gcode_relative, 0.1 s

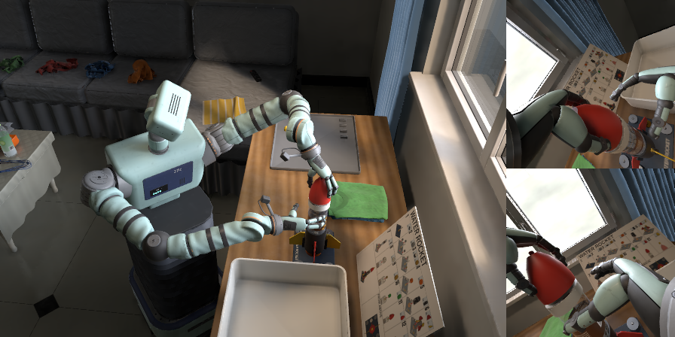R 558 305 259, -36 91 -20, 93 36 0, 81, tips 13 -9 103, 18 88 104, 3 89 105. L 537 357 313, -1 -2 -100, -95 -32 1, 58, tips 13 -7 105, 18 -77 106, 4 -77 105. Base. Camera 1295 -353 1242, -66 40 -63, 54 84 -2

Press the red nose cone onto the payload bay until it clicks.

T1 G91 G1 X-3.2 Y9.1 Z-0.1
T2 G91 G1 X0.0 Y0.0 Z0.0 A0.0 B0.0 C0.0 S42.9
